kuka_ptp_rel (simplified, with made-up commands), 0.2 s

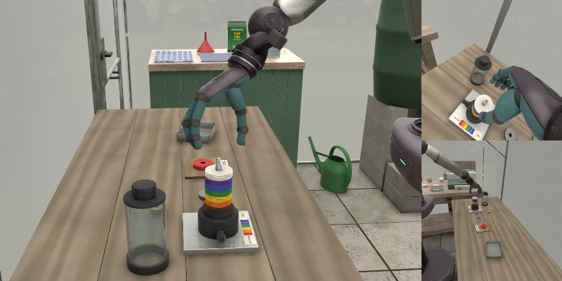R joints 23 24 45 109 8 17 -12, 518 204 199, -9 26 -96, 92 40 2, 68, tips 15 6 124, 21 88 125, 4 88 126, -13 88 122, -27 88 109. Torso joints 737. Base. Camera 424 1017 499, 13 -93 -35, -99 -13 0

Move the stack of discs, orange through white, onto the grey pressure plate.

PTP_REL {A1 -1.40, A2 2.93, A3 -1.45, A4 1.16, A5 -1.12, A6 -3.68, A7 -0.46}
GRIP(68.1)
